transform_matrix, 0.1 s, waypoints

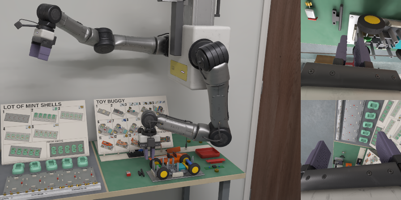R 704 20 1334, 29 11 -95, 34 -94 0, 94. L 251 86 874, 1 9 -100, -100 6 0, 18. Base. Camera 659 1392 1496, -29 -92 -25, -96 29 2
right matrix: 0.893 0.344 0.290 0.704 0.327 -0.939 0.107 0.020 0.309 -0.001 -0.951 1.334; gripper: 0.094
left matrix: -0.064 -0.998 0.005 0.251 -0.994 0.064 0.093 0.086 -0.093 0.001 -0.996 0.874; gripper: 0.018
base: 0.000 0.000 0.000

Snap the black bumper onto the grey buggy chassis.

right matrix: 0.893 0.345 0.289 0.703 0.327 -0.939 0.107 0.020 0.308 -0.001 -0.951 1.333
left matrix: -0.073 -0.997 0.002 0.276 -0.997 0.073 0.013 0.081 -0.013 -0.001 -1.000 0.856
